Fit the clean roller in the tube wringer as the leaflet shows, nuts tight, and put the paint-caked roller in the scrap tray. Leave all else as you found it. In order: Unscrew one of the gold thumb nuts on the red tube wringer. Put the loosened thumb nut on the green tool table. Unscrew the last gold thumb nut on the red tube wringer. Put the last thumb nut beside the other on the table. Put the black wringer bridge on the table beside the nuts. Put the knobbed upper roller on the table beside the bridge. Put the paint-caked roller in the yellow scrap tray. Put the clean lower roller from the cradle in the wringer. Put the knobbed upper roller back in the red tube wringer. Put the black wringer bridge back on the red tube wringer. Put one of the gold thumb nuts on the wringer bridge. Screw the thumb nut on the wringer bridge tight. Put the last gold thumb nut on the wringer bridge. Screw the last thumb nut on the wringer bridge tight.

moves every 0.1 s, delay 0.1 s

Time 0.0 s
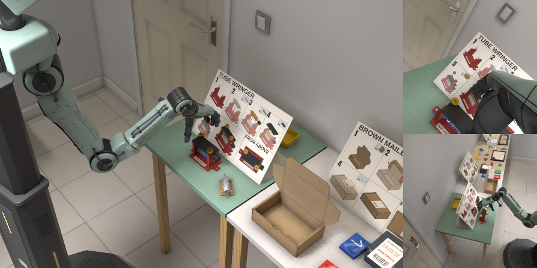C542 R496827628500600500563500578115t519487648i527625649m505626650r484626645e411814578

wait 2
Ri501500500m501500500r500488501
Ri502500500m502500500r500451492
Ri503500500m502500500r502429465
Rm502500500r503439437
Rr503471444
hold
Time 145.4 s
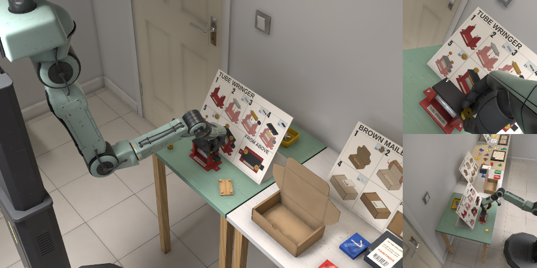C542 R507844619499600500570500571013t512538647i531570650m507570649r487550571e414795554

R500499500499528499500t516533487r500501497
R499499501500528499500
R499499502500528500500t517532487i496480492m500490495r500502499
R499499503500528500500
R498499503499529500500t520531488
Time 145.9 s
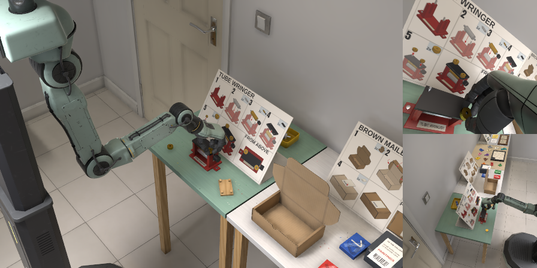C542 R508844618500600501597500526007t510541646i533570650m508564647r487552568e410796555

R498499505499531500500t521530488i494479491m499494497
R498499506499532500500
R498499506500524500500t514527489i495483493m499493496
R499499508500511501500t514529489i496479492m500491497
R499499508499503501500
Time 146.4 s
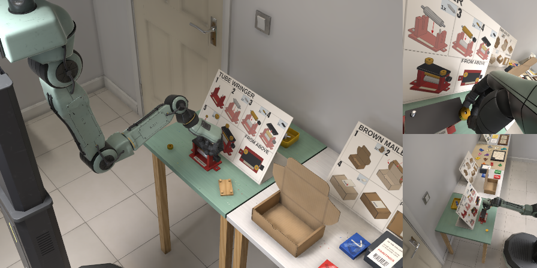C542 R507844617501600501598499481000t507547644i531571650m507562645r487552568e413795560

hold
R499499507i496477492m499490495
Rt515522492i497481493m499492496r500499501
Rt514506499i499494497m500504500r500498505
Rt512487504i501509499m501518503r500497509
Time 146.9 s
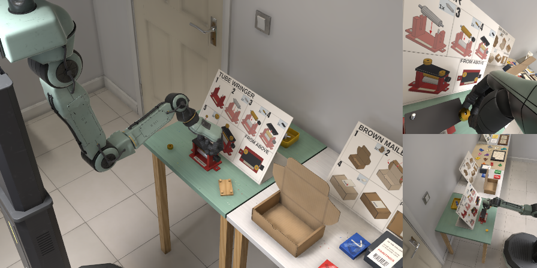C542 R507843617500600499598499481000t506548644i531571651m507563647r487551569e414795561

R499499507t511480504i500514499m501522503r500500508
R500494507t513477504i500514499r500499507
R501488504t513483502i500509500r500499504
R497484502500498501500t505494500i500502500
R492483504500494501500t501501500
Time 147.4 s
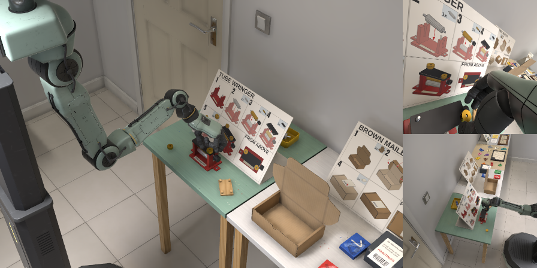C542 R507840620500600500598500482042t521524649i531586650m508585650r487549579e414795561

R485488508500490500500t498504500
R479495514500486500500t498503500
R475500517500483500500
R474500518500482500500
R474500517500482500500
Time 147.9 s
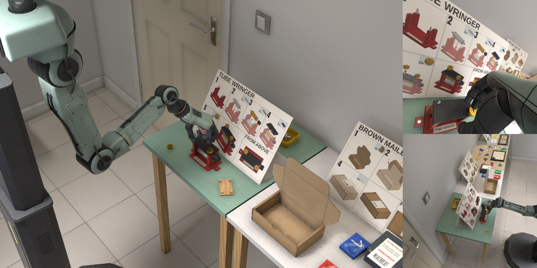C542 R497836626500600500600500506038t520527649i531585650m508585650r487548580e410796558

R474500517500482501500
R474500518501482501500
R474501518501482501500
R474500517500482500500
R474500517500482500500
